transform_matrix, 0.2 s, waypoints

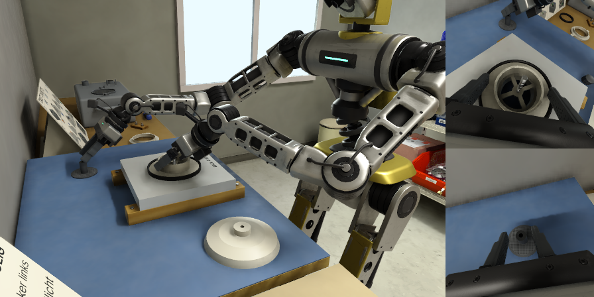R 680 -407 60, 74 -5 -67, -6 -100 0, 44. L 481 -179 94, 34 -67 -66, -89 -45 -1, 110. Base. Camera 778 603 457, -46 -81 -37, -87 49 1
right matrix: 0.670 -0.060 0.740 0.680 -0.039 -0.998 -0.046 -0.407 0.742 0.002 -0.671 0.060; gripper: 0.044
left matrix: 0.289 -0.894 0.342 0.481 -0.593 -0.448 -0.669 -0.179 0.751 -0.010 -0.660 0.094; gripper: 0.110
base: 0.000 0.000 0.000

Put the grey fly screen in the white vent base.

right matrix: 0.669 -0.060 0.741 0.683 -0.039 -0.998 -0.046 -0.407 0.742 0.002 -0.670 0.044
left matrix: 0.307 -0.886 0.346 0.480 -0.600 -0.463 -0.652 -0.167 0.739 -0.007 -0.674 0.113
